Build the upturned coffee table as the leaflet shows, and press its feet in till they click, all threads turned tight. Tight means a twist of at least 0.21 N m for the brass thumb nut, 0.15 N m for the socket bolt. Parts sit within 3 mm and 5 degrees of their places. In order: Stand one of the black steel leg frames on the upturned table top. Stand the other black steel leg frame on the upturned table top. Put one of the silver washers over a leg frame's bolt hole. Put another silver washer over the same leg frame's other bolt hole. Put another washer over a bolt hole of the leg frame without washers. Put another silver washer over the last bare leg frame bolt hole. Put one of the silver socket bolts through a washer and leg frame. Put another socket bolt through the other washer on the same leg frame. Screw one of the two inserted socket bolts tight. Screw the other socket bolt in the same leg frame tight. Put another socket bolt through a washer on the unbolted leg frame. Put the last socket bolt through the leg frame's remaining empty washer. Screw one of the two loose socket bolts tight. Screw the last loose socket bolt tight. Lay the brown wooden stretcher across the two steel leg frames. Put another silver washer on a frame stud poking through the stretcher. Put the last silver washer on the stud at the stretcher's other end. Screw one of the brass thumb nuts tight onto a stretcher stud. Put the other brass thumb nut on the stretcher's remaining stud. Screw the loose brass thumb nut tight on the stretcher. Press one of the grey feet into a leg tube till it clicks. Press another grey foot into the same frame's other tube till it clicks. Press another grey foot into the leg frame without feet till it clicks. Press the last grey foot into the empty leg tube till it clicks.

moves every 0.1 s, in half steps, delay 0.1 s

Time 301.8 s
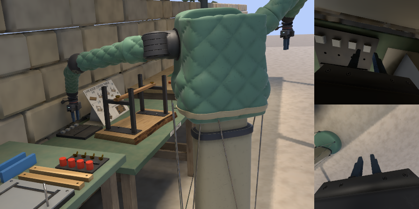C515 R717559799500600500569500573023e715437689 L340667807501600500539500592037e384549705

L498496496
hold
hold
hold
L500498497
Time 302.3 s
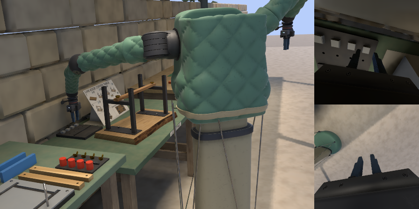C515 R717558798500600500569500573023e715437689 L340667807500600500538500592037e384549705

L500496494
hold
hold
L500496497
hold
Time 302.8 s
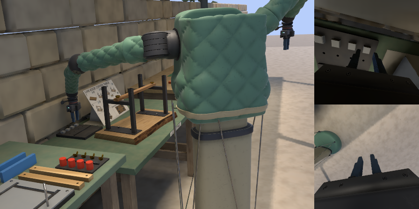C515 R717558798500600500569500573023e715437689 L340667807500600500538500592037e384549705

L500506497
L500520494
L500530494
L500528497
L501524499
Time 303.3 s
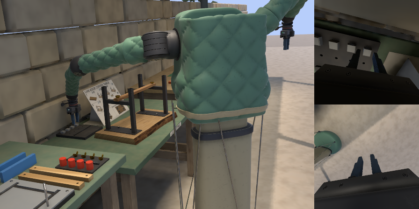C515 R717559799500600500569500573023e715437689 L340671807500600500538500592037e385552706

L501516496
L500506497
L500500497
hold
hold
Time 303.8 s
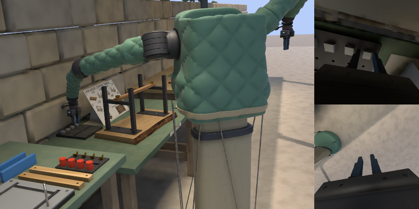C515 R717558798500600500569500573023e715437689 L340675807500600500539500592037e387555707

hold
L500498497500500500464
hold
hold
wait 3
L500480497
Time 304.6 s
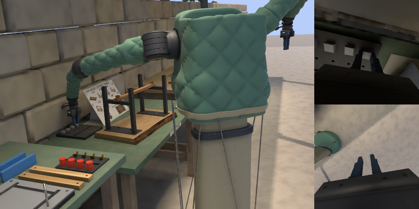C515 R717558798500600500569500573023e715437689 L340675807500600500539500592024e387556707

L503462494
L512450484
L528446474500504500500e473452474
L546436464500506500500e465434461
L563428460500510500500
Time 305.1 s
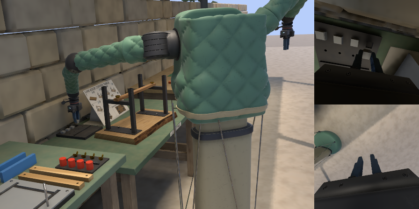C515 R717558798500600500569500573023e715437689 L344665803499600500540500592024e381546701

L574422463500514500500
L577426471500518500500
L580426486500522500500
Re500506517 L585426495499524499500e496458493
L585428507499528499500
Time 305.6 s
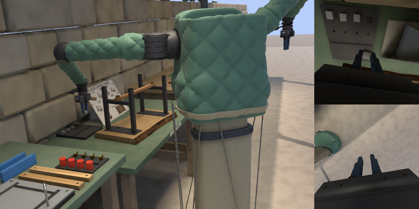C515 R717558798500600500569500573023e715437689 L366644797499600501555500583024e371527685

L585426515500530500500
L582432521500532500500
L584432528500534500500e516474538
L584432534500534500500e521470545
L583434538500534500500e522478546
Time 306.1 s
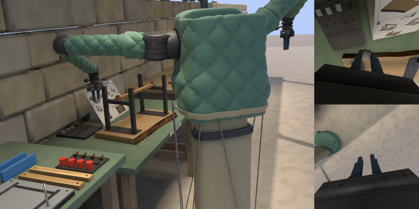C515 R717558798500600500569500573023e715437689 L386628803499600502576500566024e372520686

L580440538500536500500e525484552
L579440542500536500500e529480556
L582440545500536500500e534478560
L579442545500536500500e535486561
L580442549500538500500e540486566
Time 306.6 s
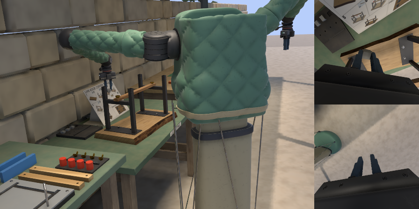C515 R717559799500600500569500573023e715437689 L410611816499600502594501534024e379511699

L576444551499536499500e542488566
L576446554500538497500e547488570
L576450554501536499500e550490570
L575452555500536500500e555490572
L576452556500536500500e560492574
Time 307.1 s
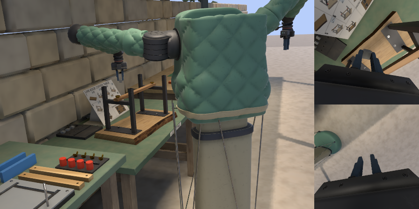C515 R717559799500600500569500573023e715437689 L431598830500600501600500501024e389507714

L578452561500538500500e564498575
L579456562500538500500e570502578
L576462565500538500500e577500579
L575466566500536500500
L571476565500534500500
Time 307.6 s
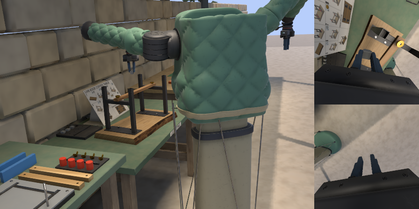C515 R717559799500600500569500573023e715437689 L451587848500600500594500467024e405504732

L565488559500532500500
L546504544501524501500e569522558
L525512524501514501500e549516539
L509510508
hold
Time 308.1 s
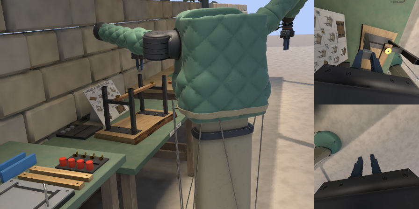C515 R717559799500600500569500573023e715436688 L463588859500600500587500450024e417507742

hold
hold
hold
hold
hold
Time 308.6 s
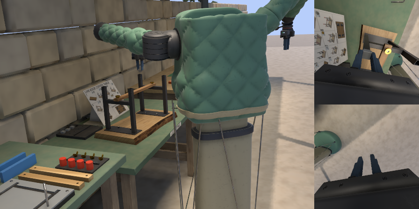C515 R717559798500600500569500573023e715437688 L463588859500600500587500450024e417507742

hold
hold
hold
hold
L494502489
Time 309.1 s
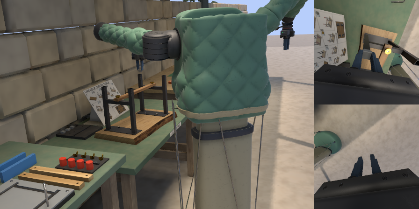C515 R717558798500600500569500573023e715437688 L462588859500600500587500450024e417507742

L488508480
L488512483
L494512492
L500510497
L500508497
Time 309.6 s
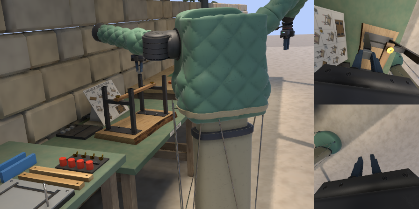C515 R717558798500600500569500573023e715437688 L461592857500600500587500450024e415508740

L500508497
L500508497
L497510497
L497510497
hold
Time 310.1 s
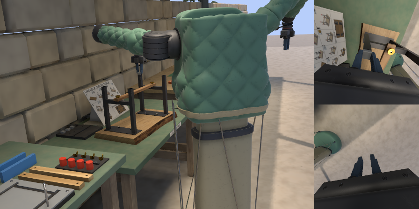C515 R717559798500600500569500573023e715437688 L461595857500600500587500450024e415510741

L498500496
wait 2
L497506497
L497512497
L498520496
L498524496
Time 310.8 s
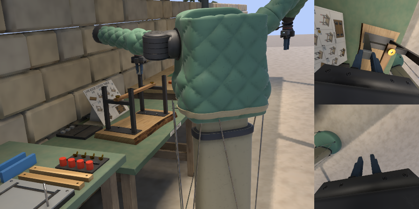C515 R717558798500600500569500573023e715437689 L461595857500600500587500450024e415511741

L497524497
hold
L497514497
L496506496e513502510
L497498494e511498508
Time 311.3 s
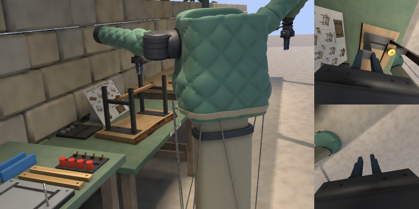C515 R717559798500600500569500573023e715437689 L461595857500600500587500450024e416512741

L498494496
L498492496
hold
hold
hold
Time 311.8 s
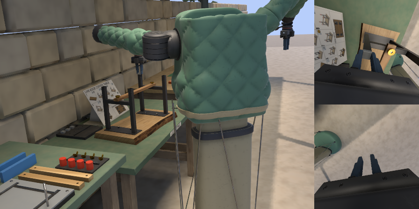C515 R717559799500600500569500573023e715437688 L461595857500600500587500450024e415510741

L497492497500500500512
hold
hold
hold
L498496496
L498484496
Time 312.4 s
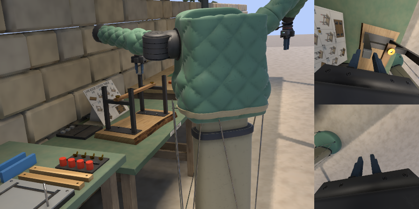C515 R717558798500600500569500573023e715437688 L461594857500600500587500450036e415509741

L494472494500498500500
L477472481500492500500
L455482466500484500500
L431494448500474500500e460498467
L415504438500468500500e451496456
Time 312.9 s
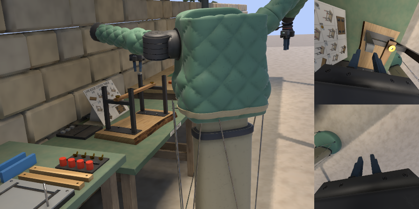C515 R717559799500600500569500573023e715437688 L455590852500600500591500458036e407506734

L410510435500466500500e448502450
L410514435500466500500e449510452
L412522435499466499500e452516451
L411526437499466499500e455516451
L410532438500466500500e458518451
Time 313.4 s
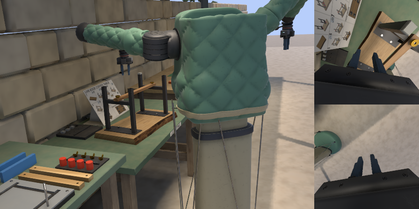C515 R717558798500600500569500573023e715437689 L432594836500600500599500488036e391507717

L412534441500466500500e464520457
L414540442500466500500e468524461
L413544444500466500500e471526464
L414552445500468500500e474526464
L415554449500468500500
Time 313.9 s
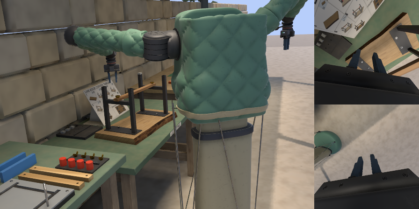C515 R717558798500600500569500573023e715437689 L411604822500600500599500516036e382510704

L417554454500468500500
L418558458499468499500
L418562458499468499500e490532485
L417562462500468500500e493528487
L416564464500468503500e494536492
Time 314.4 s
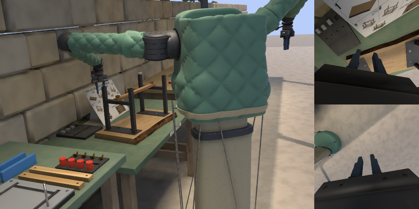C515 R717559799500600500569500573023e715437689 L387622810501600499588500547036e374518692

L420562468501468501500e497536497
L417566468500468500500e502538504
L415566471500468500500e503542506
L416566475501468501500e506544511
L415566476501468501500e509546514
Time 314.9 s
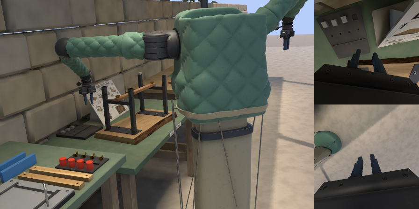C515 R717559798500600500569500573023e715438689 L365640802501600499571500571036e373527689

L416564478501468501500e512550522
L417570476500468500500e516558527
L418570479501470501500e520558531
L425566483501472501500
L440558487501476501500
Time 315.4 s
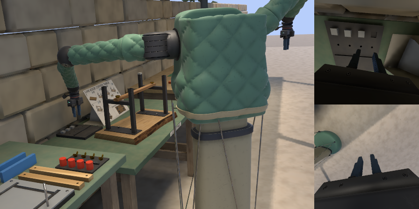C515 R717558798500600500569500573023e715437689 L343658796501600500548500588036e376539692

L457546490501484501500
L479522493500492503500
hold
hold
hold
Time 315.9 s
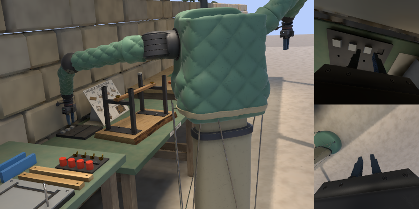C515 R716558799500600500569500573023e715437689 L335667795500600500538500592036e377545695

L501498499
hold
L500506500
L499520501
L501530501
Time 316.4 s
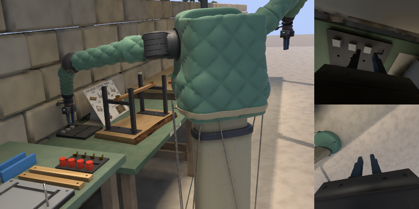C515 R717558798500600500569500573023e715437689 L335667795500600500538501592036e378546695

L500532500
L501524499
L500514497
L500506497
hold
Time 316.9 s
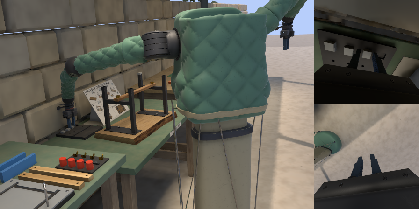C515 R717558799500600500569500573023e715437689 L335675796500600499538501592036e381552698

hold
hold
hold
L501496499500502500464
hold
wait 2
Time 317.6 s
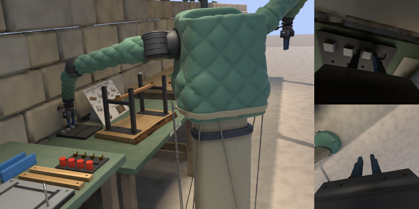C515 R717558798500600500569500573023e715437689 L335675796500600500539501592026e381552698

hold
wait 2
L500480497e506496514
L503464497e500480508
L521454498501506499500
L542454499501512499500
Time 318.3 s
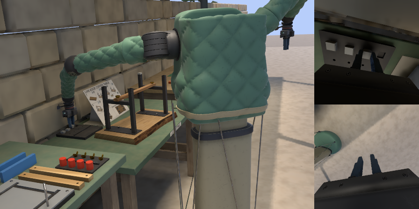C515 R717558799500600500569500573023e715437689 L335672796499600500539500592024e380548697

L566448500500520500500
L584440502499524499500
L595436505499528499500e493452496
L596436506499528499500
L598436508500528500500
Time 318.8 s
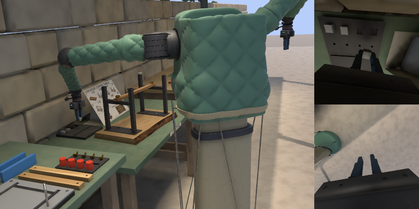C515 R717558798500600500569500573023e715437689 L356657797500600500557500582024e374533690

L595440505500528500500
L593438507499528499500e503470508
L594438509499528499500e507468518
L592438511499528499500e509472520
L592438511499526499500e510478521
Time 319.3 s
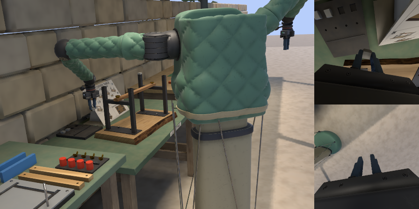C515 R717558798500600500569500573023e715437689 L381641800499600500576500564024e373523689

L594438512500526500500e512478525
L591438512500526500500e516472532
L591434515500526497500
L589436516499526499500
L587436519500524500500e522478541
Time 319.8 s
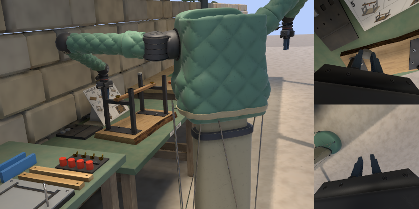C515 R717559798500600500569500573023e715438689 L403626804500600500589500546024e374517692

L585434524500524500500e528474549
L587434525500524500500e531474552
L585436526499522499500e532476550
L584438528500522497500e535476553
L586438532501524499500
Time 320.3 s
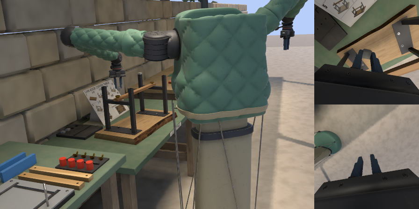C515 R717559799500600500569500573023e715437689 L426609810500600499597501526024e380509701

L588440532500524500500
L588448532500522500500e550484567
L594452532500524500500e554482568
L595456531500526500500e557486568
L598464528501528499500e557490565
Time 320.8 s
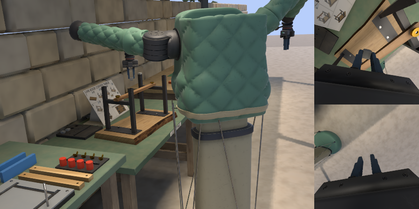C515 R717559799500600500569500573023e715437689 L453594821499600499600501502024e392501717

L602468526501528499500e561494567
L604474522500528500500e564498567
L605480520500530500500e566504566
L606484519501532499500e571504568
L606488519501532499500e574504565
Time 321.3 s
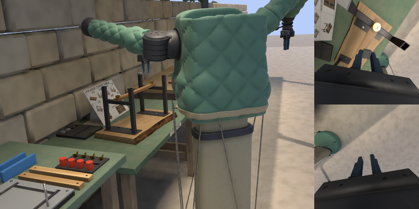C515 R717559799500600500569500573023e715437689 L481587828500600500597500475024e407499732

L606492516501530499500e575510563
L601498513501528499500e575514561
L579504510501524499500
L551510505500516500500
L525508499500508500500
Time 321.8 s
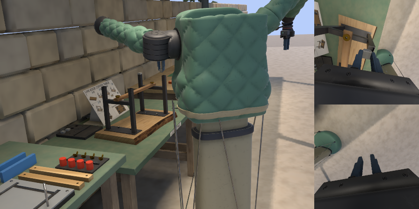C515 R717559799500600500569500573023e715437689 L506588833500600500588500452024e421500744

hold
hold
hold
L500496497
hold
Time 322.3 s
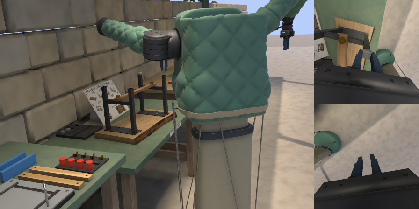C515 R717558798500600500569500573023e715436688 L508589833500600500587500450024e422500744

hold
hold
hold
hold
hold
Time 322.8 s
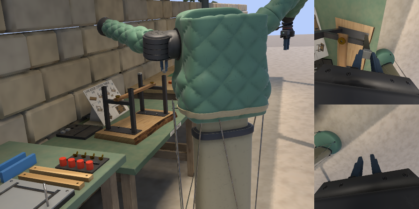C515 R717559799500600500569500573023e715437688 L508589833500600500587500450024e422500744

L493502487
L487508482
L490512485
L496512493
L497510497
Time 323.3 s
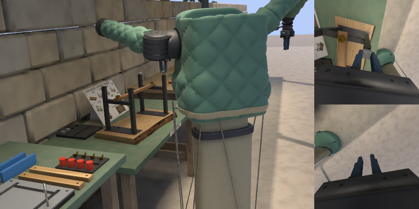C515 R717558798500600500569500573023e715437688 L507591830500600500587500450024e420501743

L499508499
L499508499
L498510496
L496510496e514508511
L497508497e514508511
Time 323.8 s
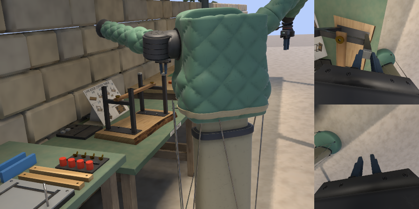C515 R717559799500600500569500573023e715437688 L506594831500600500587500450024e420503743

L497504497
hold
hold
L497506497
L497512497
L497518497
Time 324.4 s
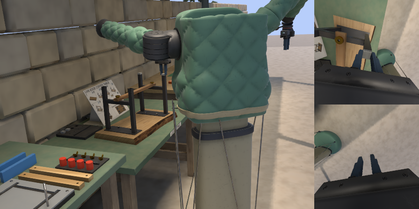C515 R717558798500600500569500573023e715436689 L506595831500600500587500450024e421503744

L497524497
L497526497
L497524497
L497514497
L497504497
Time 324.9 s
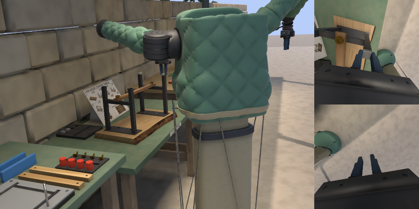C515 R717559798500600500569500573023e715437689 L507595831500600500587500450024e421504744

L497498497
L497492497
hold
hold
L497492497500500500512
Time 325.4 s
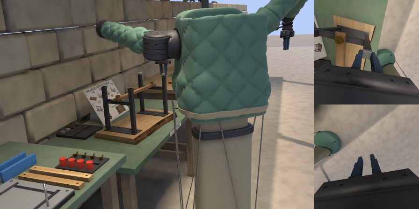C515 R717559799500600500569500573023e715437689 L507595831500600500587500450024e420504744

hold
hold
hold
L498488496
L498474496e511492505
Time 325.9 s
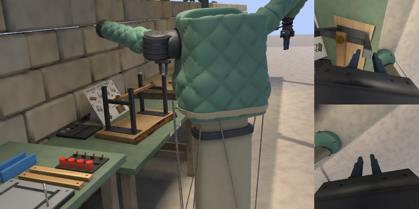C515 R717558798500600500569500573023e715436688 L506595831500600500587500450036e420503744

L484470493500496500500e501490499
L462478488500488500500e486496489
L432488482500480500500e467500477
L409498476500472500500e454502464
L395506474500468500500e447506457
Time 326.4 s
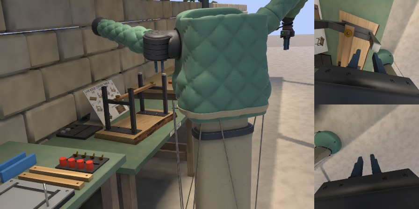C515 R717559799500600500569500573023e714437688 L494590828500600500593500463036e411499736

L393512473500470500500e447516457
L393516473500470500500e448516456
L393522473500470500500e454518459
L398522474500472500500e458518460
L399524472500472500500e458520457
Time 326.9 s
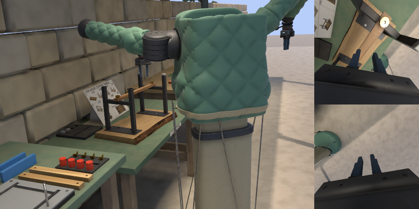C515 R717558798500600500569500573023e715437689 L466595821500600500599500490036e396502721

L396530470500472500500e461524460
L398534471500474500500e464524460
L398538471500476500500e468526464
L400542471500476500500e471524464
L402542472500476500500
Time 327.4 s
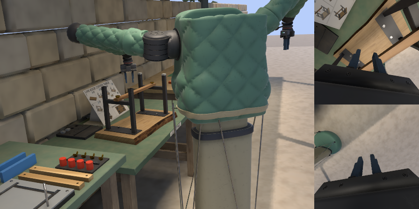C515 R717558798500600500569500573023e715437689 L442604814500600500599500511036e386506710

L402544472500478500500
L403546474500478500500
L405546472501478501500e482524475
L406550471501478501500
L405548472500478500500
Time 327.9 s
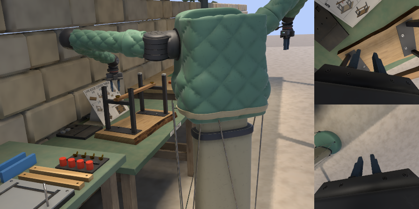C515 R717558798500600500569500573023e715437689 L416617808500600500595500532036e378512697

L406552471500478500500e487534479
L407550472500478500500e491528486
L405552472500478500500e493526487
L406550474500476500500
L405552472501474501500
